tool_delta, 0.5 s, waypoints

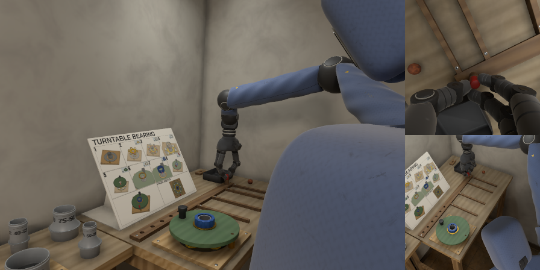R 127 356 1207, 0 100 -1, -88 0 -47, 1, tips 0 -13 176, 15 18 178, -15 2 174. Base. Camera 417, 1 15 99, 100 -4 0

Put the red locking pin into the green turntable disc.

R500500465500500500499t500510496i500488496m500499500 B500500500
